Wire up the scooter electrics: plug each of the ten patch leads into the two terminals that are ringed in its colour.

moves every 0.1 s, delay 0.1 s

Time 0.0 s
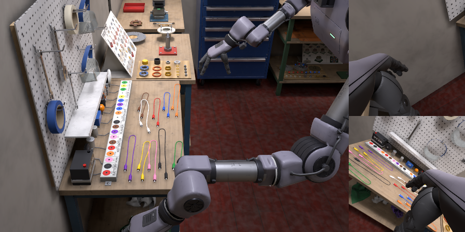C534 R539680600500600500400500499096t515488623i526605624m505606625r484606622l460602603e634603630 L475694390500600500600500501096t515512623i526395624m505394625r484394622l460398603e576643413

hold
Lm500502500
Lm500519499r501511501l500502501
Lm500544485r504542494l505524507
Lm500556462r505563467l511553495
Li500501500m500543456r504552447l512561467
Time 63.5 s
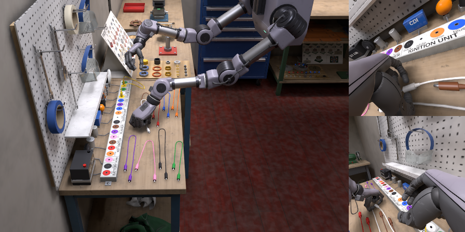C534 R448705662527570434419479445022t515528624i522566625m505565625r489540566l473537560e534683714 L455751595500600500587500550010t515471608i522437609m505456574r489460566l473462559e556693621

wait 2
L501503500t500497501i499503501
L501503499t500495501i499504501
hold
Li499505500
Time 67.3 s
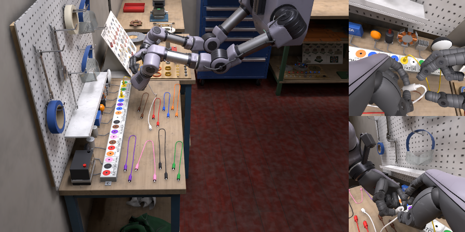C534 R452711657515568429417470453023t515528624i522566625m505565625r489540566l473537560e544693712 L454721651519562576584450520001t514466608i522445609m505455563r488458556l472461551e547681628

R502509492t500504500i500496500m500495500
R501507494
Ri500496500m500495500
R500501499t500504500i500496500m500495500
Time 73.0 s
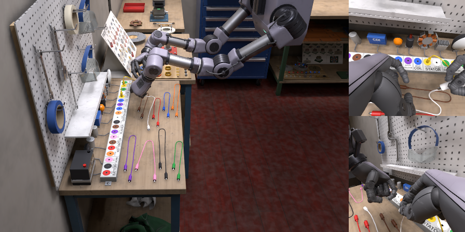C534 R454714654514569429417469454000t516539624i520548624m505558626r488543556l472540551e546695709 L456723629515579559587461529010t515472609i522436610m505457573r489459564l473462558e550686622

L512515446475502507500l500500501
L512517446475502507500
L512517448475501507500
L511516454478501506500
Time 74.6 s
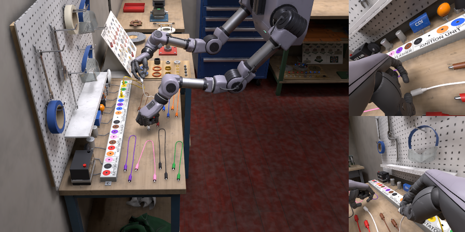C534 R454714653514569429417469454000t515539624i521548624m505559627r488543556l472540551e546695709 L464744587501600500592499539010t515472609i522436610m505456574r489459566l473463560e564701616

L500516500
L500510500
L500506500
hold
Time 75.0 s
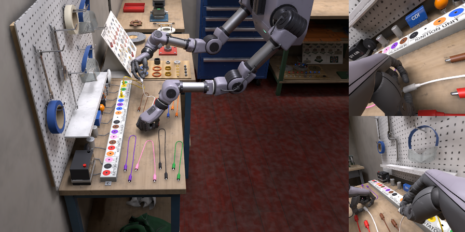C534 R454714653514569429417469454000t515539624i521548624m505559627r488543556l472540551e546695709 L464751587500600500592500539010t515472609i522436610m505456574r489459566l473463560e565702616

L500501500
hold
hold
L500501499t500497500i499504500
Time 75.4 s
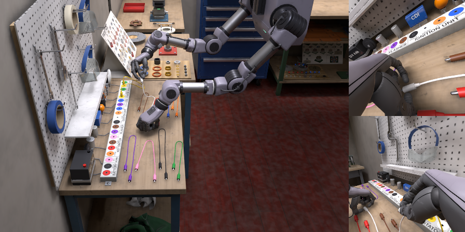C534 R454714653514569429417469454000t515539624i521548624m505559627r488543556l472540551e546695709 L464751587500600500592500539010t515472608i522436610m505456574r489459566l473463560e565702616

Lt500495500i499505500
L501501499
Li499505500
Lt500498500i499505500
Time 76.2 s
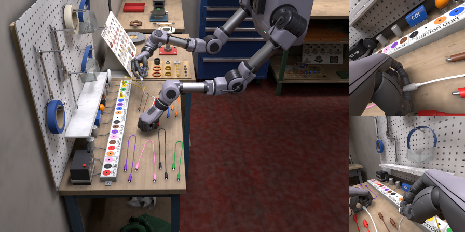C534 R453712656513571431415472455000t515539624i521548624m505559627r488543556l472540551e546695709 L464751587500600500592500539002t515467608i522444610m505456574r489459566l473463560e565702616

R499478534515511494500 L500493500
R498477534515511494500 L500486500501500500500t501494498i500506498m500500497r500500497
R498481529513509494500 L500480499503500499500m500500497r500500497l500500498
R498486523511507495500 L501469496507499498500m500500497l500500498
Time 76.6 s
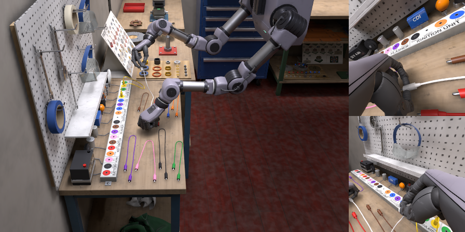C534 R453703671510583445407489465000t515539624i521548624m505559627r488543556l472540551e546695709 L465746587500600502592499539001t515466607i522445609m505456570r489459562l473463556e565702616

R499491515508505497500 L502459494512499497500t501494498m500500497r500500497l500500498
R500496507 L504449491517500495500m500500497r500499497l500500498
L505443490520500494500
L505443489521500494500m500500497r500499497l500499498
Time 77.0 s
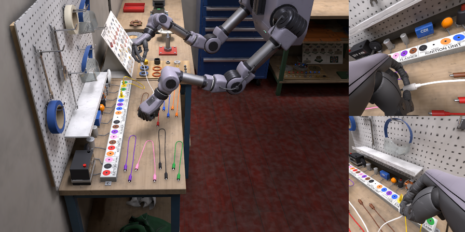C534 R453701676510586451405493469000t515539624i521548624m505559627r488543556l472540551e545693709 L466730585505598519592488538001t515466607i522445609m505456567r488459559l473463554e562699610

L505447490520499494500
L504461492516500495500
L503474495511500496500m500499498r500499499l500499499
L502487498506500498500
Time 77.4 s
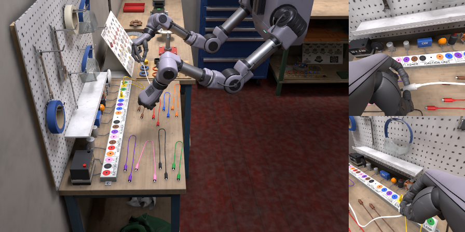C534 R452701675510586451405493469000t515539624i521548624m505559627r488543556l472540551e545693709 L468710582512589544590471534001t515466608i522445609m505456564r488458556l473461552e556689596

hold
Li499506497l500499499
hold
hold
B501504500
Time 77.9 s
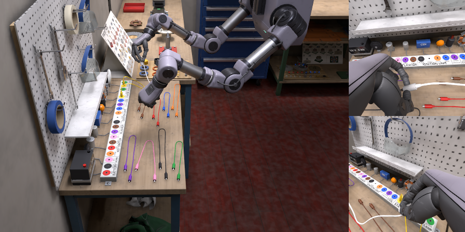C534 R453701675510586451405493469000t515539624i521548624m505559627r488543556l472540551e545693709 L468709582512588546590470533001t515466608i522445609m505455563r488457556l472460551e556688595

B503512501
B507523502
B510535504
B513545505
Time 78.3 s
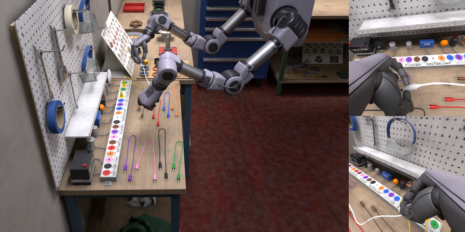C534 R452701669511586451405494468000t515539624i521548624m505559627r488543556l472540551e544693704 L468709576512588546589470534001t515466608i522445609m505455563r488457556l472460551e555688590

B515555505
B517560505
B518565506
B519566507
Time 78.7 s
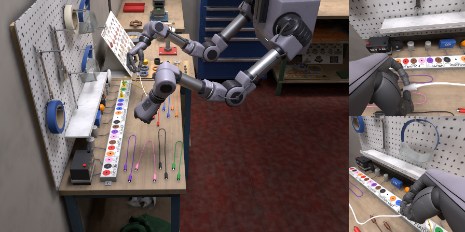C534 R448701643511586451406493467000t515539624i521548624m505559627r488543556l472540551e540693681 L466709550512588546589470535001t515466608i522445609m505455563r488457556l472460551e553688567

B518565507
B518564506
B516558505
B515551505
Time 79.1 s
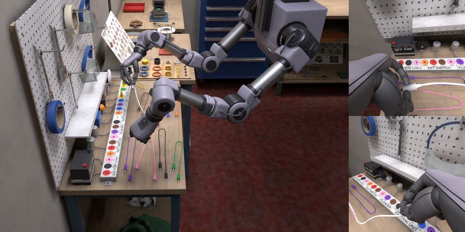C534 R445701611512586451407493465000t515539624i521548624m505559627r488543556l472540551e536693652 L464708519511588546588470537001t515466608i522445609m505455563r488457556l472460551e551688538

B512542504
B509531503
B505520502
hold
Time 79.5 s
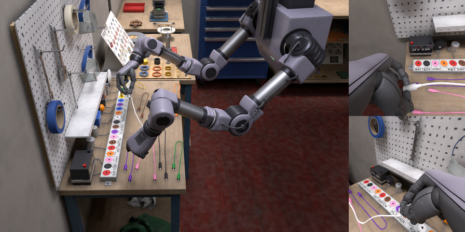C534 R443701592513586451407493464000t515539624i521548624m505559627r488543556l472540551e534693630 L463708499510588546588470538001t515466608i522445609m505455563r488457556l472460551e550688516

hold
hold
hold
hold
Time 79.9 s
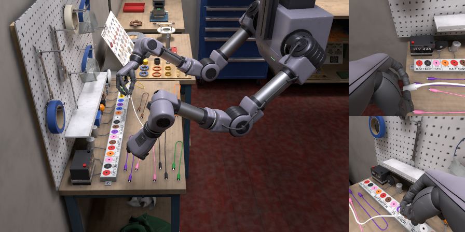C534 R443701592513586451407493464000t515539624i521548624m505559627r488543556l472540551e534693630 L464709500510588546588470538001t515466608i522445609m505455563r488457556l472460551e550688517

hold
hold
R497503515503505500500 L496502514503501499500
R493506530506510500500 L492504529507501499500
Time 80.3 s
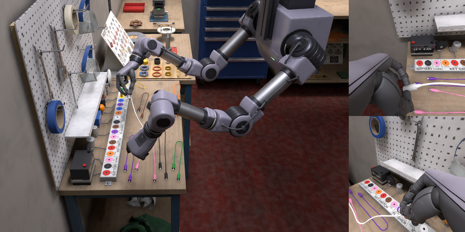C534 R443701594512587452406494466000t515539624i521548624m505559627r488543556l472540551e534694630 L463709501511588547588469537001t515466608i522445609m505455563r488457556l472460551e550688517

R490509546510514500500 L488506545511502499500
R488511553512516500500 L486508551512502498500
R487513557512518499500 L484509555513502498500
R487513558512519499500 L484510556514502498500
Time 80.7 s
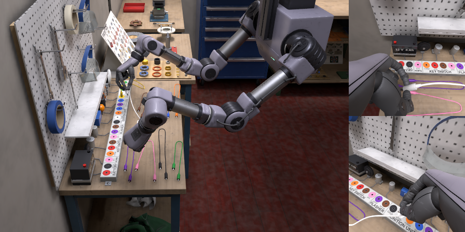C534 R439705612504593462401497484000t515539624i521548624m505559627r488543556l472540551e534696635 L459711519514580559588463530001t515466608i522445609m505455563r488457556l472460551e547688524

R487515559513519500500 L484511557514502498500
R487516557513518500500 L484511557514502498500
R486517557513518500500 L484512557514502498500
R486516557513518500500 L485513556513502498500
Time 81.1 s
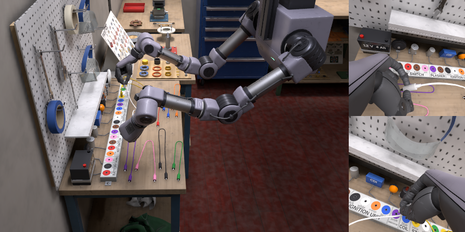C534 R433712636497598479400499509000t515539624i521548624m505559627r488543556l472540551e534697643 L453715543518566573587455519001t515466608i522445609m505455563r488457556l472460551e543686534

R487518554512518500500 L485512553512502499500
R488520547511516500500 L487511546511502499500
R490523535508512500500 L490508533508501499500
R493526522506508500500 L494506521506500499500
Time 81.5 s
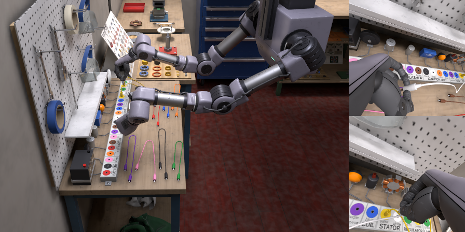C534 R428719658495600495405496532000t515539624i521548624m505559627r488543556l472540551e532696650 L447720564523552582586450508001t515466608i522445609m505455563r488457556l472460551e539680541

R496527511 L497503510
R498526503
R499520500 L500500500
R499513500
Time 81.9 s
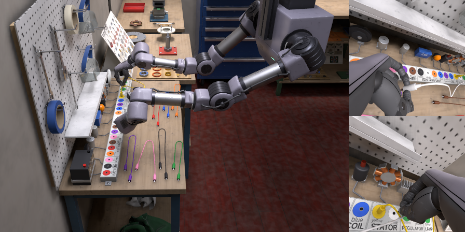C534 R426730663495600499407495537000t515539624i521548624m505559627r488543556l472540551e532696651 L446720568523549584586449506001t515466608i522445609m505455563r488457556l472460551e537677543

R500506500
hold
hold
hold
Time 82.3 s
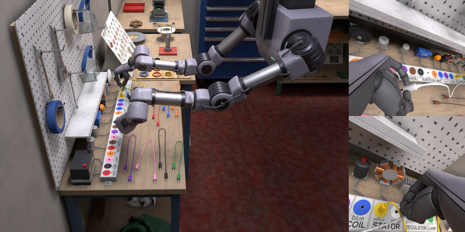C534 R426732663494600499407495537000t515539624i521548624m505559627r488543556l472540551e533696651 L446720568522549584586449507001t515466608i522445609m505455563r488457556l472460551e537677543

R500502498503500500500
R500503496506500499500
R500504495508500499500
R499504495507500499500
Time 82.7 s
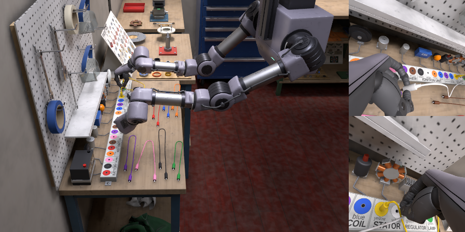C534 R426733662495600506407493536000t515539624i521548624m505559627r488543556l472540551e532696648 L446720568522549584586449507001t515466608i522445609m505455563r488457556l472460551e537677543

R500506497505500500500
R500507499
R501507500
R503506500
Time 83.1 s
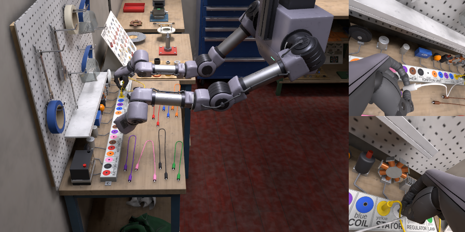C534 R426735661495599511407491536000t515539624i521548624m505559627r488543556l472540551e532696647 L446720568522549584586449507001t515466608i522445609m505455563r488457556l472460551e537677543

hold
R503505499
hold
hold
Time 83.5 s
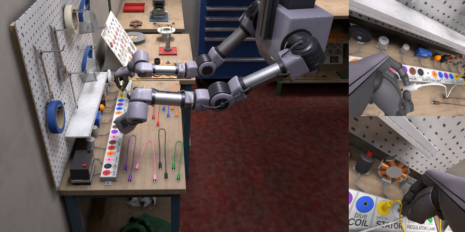C534 R426735661495599511407491536000t515539624i521548624m505559626r488543556l472540551e533696647 L446720568522549584586449507001t515466608i522445609m505455563r488457556l472460551e537677543

Rt503522490i499492496m500485492
R503505500t503523490i499491496
R504507499
R504509499t503523490
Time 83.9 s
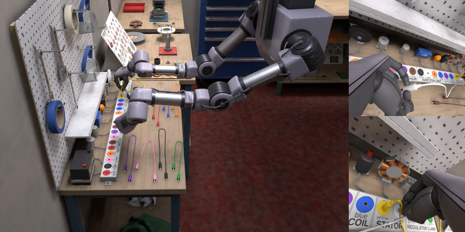C534 R426735661495599511407491536000t515540624i521548624m505559626r488543556l472540551e533696647 L446720568522549584586450507001t515466608i522445609m505455563r488457556l472460551e537677543

R505510499 Lt502494499i499507496
R506511499
hold
hold
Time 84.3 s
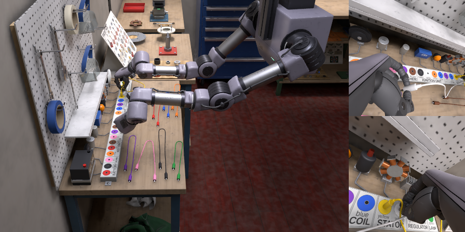C534 R427736661494599511407490536000t515540624i521548624m505558626r488543556l472540551e534697647 L446720568522549584586450507001t515467609i522446609m505455563r488457556l472460551e537677543

hold
R503507500
R502504500
R501501500t502516494i500497498m500490496r500499502l500500502
R500499500t501501498i501508500m500499498r500499505l501498505
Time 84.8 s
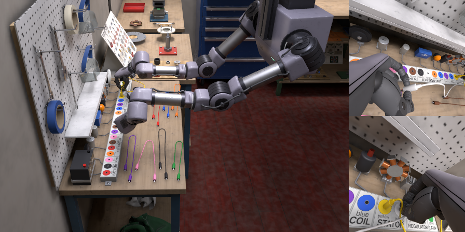C534 R427736661494599511407491536000t515540624i521548624m505559626r488543556l472540551e533697647 L446720568522549584586450507001t515467609i522446609m505455563r488457556l472460551e537677543

R500499500t500491500i501515501m500505499r500498509l500499506 Lt502493496i500505497
R499498500498500500500t500489501i501515502m500505500r500498508
R499494503494500500500t500488502i501513502m500505500r500499505l500499505
R499492507490500501500t500491501i500505500m500502500r500500502
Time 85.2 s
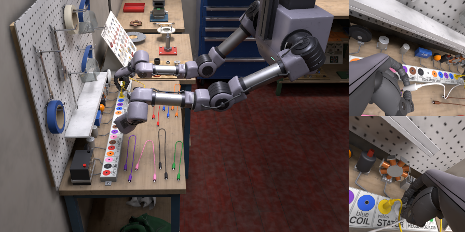C534 R427735661495599510407492536013t515534623i522561625m505563625r489540564l473539556e533696647 L446720568522549584586449507001t515467608i522445609m505455563r488457556l472460551e537678543

R499494506491500501500i500501500r500500501l500499502
Ri500499500
hold
R500499500
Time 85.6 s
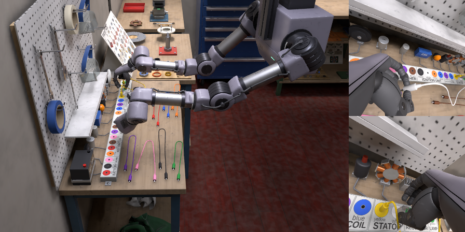C534 R426733662494600499407495537024t515526624i522565625m505565625r489540566l473538560e533696651 L446720568522549584586449506001t515467608i522445609m505455563r488457556l472460551e537677543

Rt499500500
Rt499501500
R503499501t499502500
R504498502t500502500i500497500m500498500
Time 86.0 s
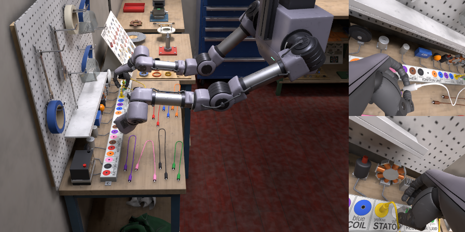C534 R426733662494600499407495537024t515526624i522565625m505565625r489540566l473538559e532696651 L446720568522549584586449507001t515467608i522445609m505455563r488457556l472460551e537677543

R503500502t500505500i499495500m500496500
R501501500501500500500t500505500i499495500m500496500
Ri499494500m500496500
Rt500504500i499494500m500496500
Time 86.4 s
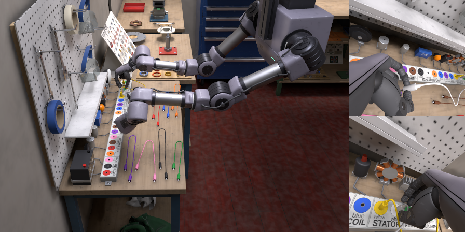C534 R427733663494600500407495537014t515531624i522560626m505561625r489540566l473538559e534697651 L446720568522549584586449507001t515467608i522445609m505455563r488457556l472460551e537677543

Rt500504500i499494500m500496500
Rt500504500i500499499m500496500
Rt500505500m500495500
R500502500t500505500m500495500
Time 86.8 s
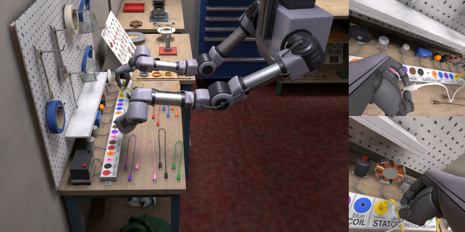C534 R427733663494600500407495537007t515535624i521556626m505557625r489540566l473538559e534697651 L446720568522549584586449507001t515467608i522445609m505455563r488457556l472460551e537677543

R501504500t500505500i500501500m500501500
R501505500t500506500m500502500
Rt500503499m500498499
Rt500508497i500496499m500494498r500500499l500500499
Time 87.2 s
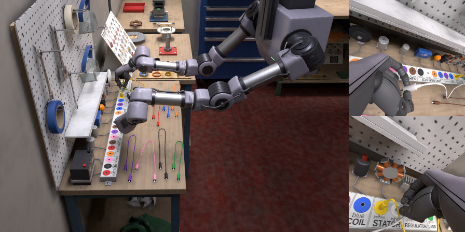C534 R427733663494600500407494537003t515539625i521557625m505556625r489540566l473538559e534697651 L446720568522549584586449507001t515467608i522445609m505455563r488457556l472460551e537677543

R502504499m500493498r500500497l500500498
Rl500500497
Rr500500497
R501504497
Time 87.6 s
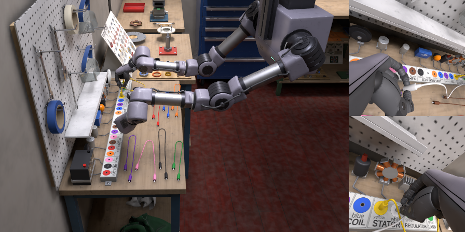C534 R427733663494600500407494537000t515540624i521556625m505555625r489540564l473538558e534697651 L446720568522549584586449506001t515467608i522445609m505455563r488457556l472460551e537677543

R500504496
hold
R502505498
R503507498t501508497i500497499m500494498r500501499l500501499
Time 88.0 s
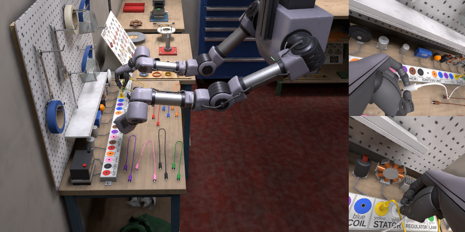C534 R427733662494600501407494537000t515540624i521556625m505554625r489540562l473538556e533697650 L446720568522549584586449507001t515467608i522445609m505455563r488457556l472460551e537677543

R504510498
R505512498t501510496i500496498m500493497r500501498l500501498
R506514498
R507516497t500506498i500497499m500495498
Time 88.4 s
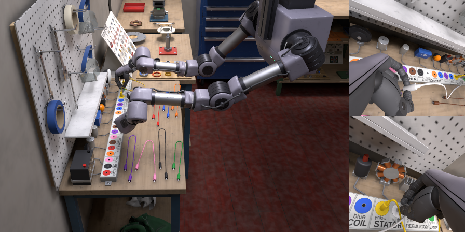C534 R427733662493600501407493537000t516541624i521556625m505554626r489541561l473538555e534698650 L446720568522549584586450506001t515467608i522445609m505455563r488457556l472460551e537677543

R508518497
R509520497
R509519497
R509519497 Lt502493496i500505498
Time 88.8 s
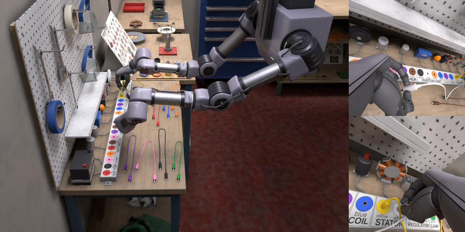C534 R427735662492600501407492537000t516541624i521557625m505554625r488541560l473539554e535699650 L446720569522549584586450506001t515467608i522445609m505455563r488457556l472460551e537677543

hold
hold
hold
hold
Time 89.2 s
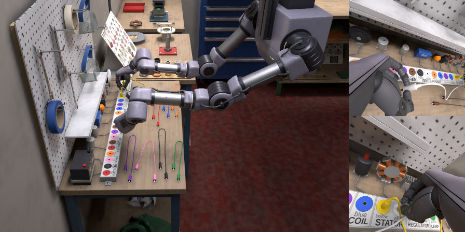C534 R427735662492600501407492537000t516541623i521557625m505554625r488541560l473539554e536699650 L445720569522549584586450506001t515466608i522445610m505455563r488457556l472460551e537677543

R506514498 L503501498496498499500
R504508499r500500501l500500501 L503501498492496498500
R502503500499500497500t500501499i500499500m500500499r500499502l500500502 L503501499490494498500
R500499500t499493501i500505501m500506500r500499504l500499504 L502500500491494498500
